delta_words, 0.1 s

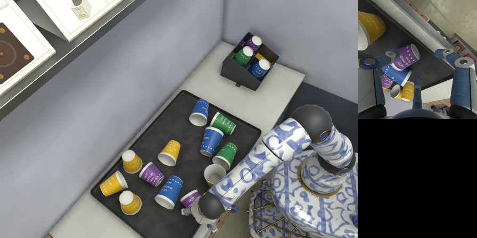R 5 1013 281, -11 98 19, -49 11 -86, 83, tips 0 -50 147, 43 25 146, -43 25 146. Base. Camera 1111, -6 83 56, 100 7 0

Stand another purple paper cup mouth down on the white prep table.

R left 3 down 27 away 7 tipaway 0 close 1t500501500i499499500m501500500
